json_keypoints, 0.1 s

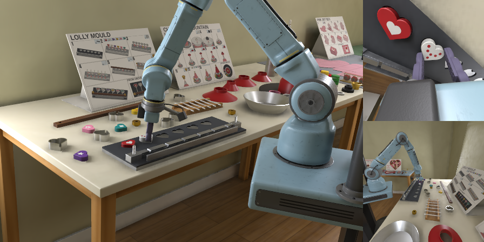R 515 13 815, 8 3 -100, 31 -95 0, 38. Base. Camera 145 1149 1303, 22 -91 -34, -96 -26 7
{"arm": {"points": [504.9, 9.7, 934.5, 506.0, 40.4, 814.9, 523.9, -14.5, 814.9]}, "base": [0.0, 0.0, 0.000]}

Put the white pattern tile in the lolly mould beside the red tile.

{"arm": {"points": [504.6, 9.9, 931.2, 507.0, 36.9, 811.7, 522.5, -10.8, 811.7]}, "base": [-0.1, -0.2, 0.000]}
